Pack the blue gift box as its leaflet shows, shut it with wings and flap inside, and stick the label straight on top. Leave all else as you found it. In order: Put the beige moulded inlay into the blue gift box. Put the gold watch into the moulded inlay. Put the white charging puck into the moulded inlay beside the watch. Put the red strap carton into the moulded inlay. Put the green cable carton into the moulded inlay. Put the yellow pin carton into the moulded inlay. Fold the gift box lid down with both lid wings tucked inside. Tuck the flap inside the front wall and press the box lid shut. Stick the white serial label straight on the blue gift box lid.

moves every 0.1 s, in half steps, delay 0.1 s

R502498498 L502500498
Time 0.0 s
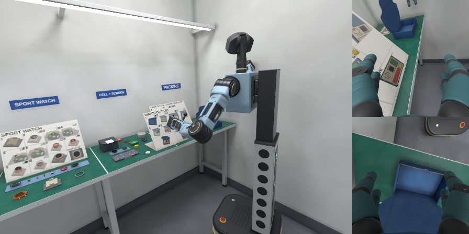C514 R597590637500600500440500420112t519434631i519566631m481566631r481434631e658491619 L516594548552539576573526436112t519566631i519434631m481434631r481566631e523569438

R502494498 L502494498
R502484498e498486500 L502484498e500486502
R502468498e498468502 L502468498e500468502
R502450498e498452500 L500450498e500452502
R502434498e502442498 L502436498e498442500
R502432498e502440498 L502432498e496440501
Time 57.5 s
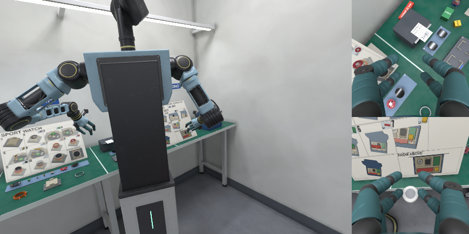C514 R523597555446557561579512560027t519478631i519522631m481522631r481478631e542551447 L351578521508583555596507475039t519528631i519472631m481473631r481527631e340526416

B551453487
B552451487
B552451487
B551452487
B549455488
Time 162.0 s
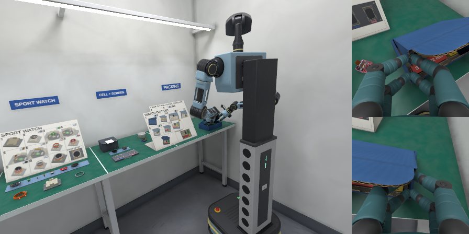C514 R601610643455564562573486567000t520496630i519509631m481505630r481494630e676554554 L565610617487560579599503514000t520505630i519491630m481495630r481506630e532558511

Ri501483492
Ri502483492
Rt499509496i502483492r500513493
Rt500504498i501492497m500493497r500506497
Rt500499500i500501500m500501500r500499500
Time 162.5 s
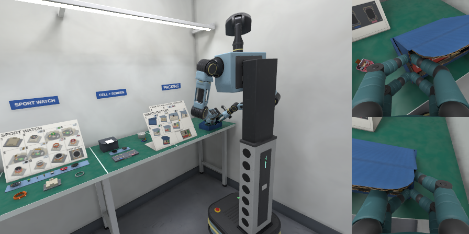C514 R601610643455563563573486567000t519496631i519509631m481505630r481493630e676554554 L565610617486559579599505514000t520505630i519491630m481495630r481506630e533558511

Rt500497500i500502500m500502500r500498500
Rt500495500i500504500m500504500r500496500
Rt500491500i500506499m500507500r500494500 Lt499491495i501512495
Ri500506499m500507500
Ri500505499r500496501
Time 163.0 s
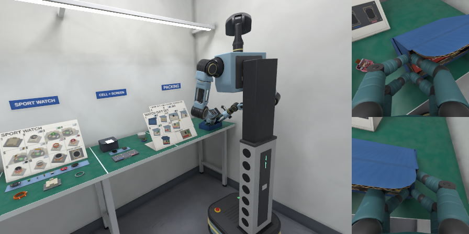C514 R601610643455563563573486567015t519487631i519518631m481512631r481487631e676555554 L565610617486559579599505514000t519505630i519491630m481495630r481506630e533558511

Ri500503499m500503500 Lt499491495i501512495
R505492495i500500499m500502500r500498500 Li501512495
R514480489498500502500i500497500r500499500 Li502512495
R533468478499502504500i500496500 Li502512495
R553462463501502508500t500499500 Li502512495
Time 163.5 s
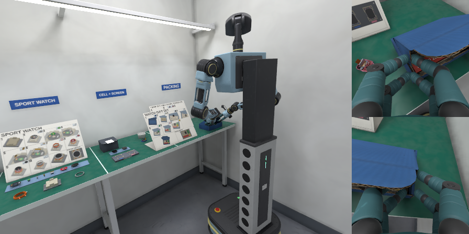C514 R603608641454563563573486567015t519486631i519517631m481515631r481485631e679553553 L565610617486559579599505514000t519505630i519491629m481495630r481506630e533558511

R565456467502502510500 Li502511495
R572448482501502508500 Li502511495
R554438505499504506500e562456506 Li502511495
R526430524499504504500 Li502511495
R493422532496504503500 Li502511496
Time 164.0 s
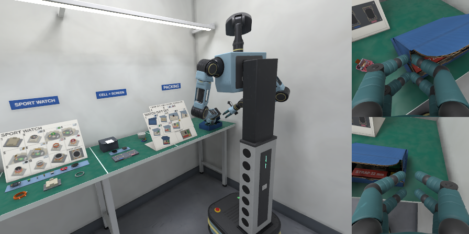C514 R614596640453561564575490565014t519485631i519515631m481515631r481485631e691545550 L565610617486559579599505514000t519505630i519491629m481495630r481506630e533558511

R467418534492504501500 Li502511496
R435424525488506500500 Li502511496
R401438517486506500500 Li502511496
R379468502488506500500e402558547 Li502511496
R369502492490504500500 Li502511496
